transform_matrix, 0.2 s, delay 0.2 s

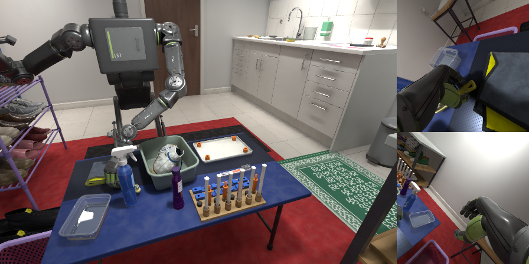R 394 -420 462, 35 13 -93, 86 35 37, 42, tips 15 18 124, 21 75 125, 4 76 125, -12 76 121, -27 78 109. L 431 -138 30, 0 -1 -100, -71 71 -1, 17, tips 15 -31 124, 21 -63 125, 4 -63 126, -12 -63 121, -27 -60 109. Base. Camera 1190 -15 631, -84 28 -47, 32 95 0
right matrix: -0.375 0.859 0.349 0.394 0.927 0.350 0.134 -0.420 -0.007 0.374 -0.928 0.462; gripper: 0.042; thumb: 0.015 0.018 0.124; index: 0.021 0.075 0.125; middle: 0.004 0.076 0.125; ring: -0.012 0.076 0.121; little: -0.027 0.078 0.109
left matrix: -0.706 -0.708 0.001 0.431 -0.708 0.706 -0.007 -0.138 0.005 -0.005 -1.000 0.030; gripper: 0.017; thumb: 0.015 -0.031 0.124; index: 0.021 -0.063 0.125; middle: 0.004 -0.063 0.126; ring: -0.012 -0.063 0.121; little: -0.027 -0.060 0.109
base: 0.000 0.000 0.000

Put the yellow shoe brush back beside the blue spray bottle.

right matrix: -0.375 0.859 0.349 0.394 0.927 0.350 0.134 -0.420 -0.007 0.374 -0.927 0.462; thumb: 0.016 0.019 0.124; index: 0.020 0.075 0.125; middle: 0.005 0.076 0.125; ring: -0.012 0.075 0.121
left matrix: -0.706 -0.708 0.002 0.431 -0.708 0.706 -0.007 -0.137 0.003 -0.007 -1.000 0.025; gripper: 0.003; thumb: 0.017 -0.054 0.116; index: 0.021 -0.049 0.120; middle: 0.004 -0.057 0.124; ring: -0.012 -0.058 0.119
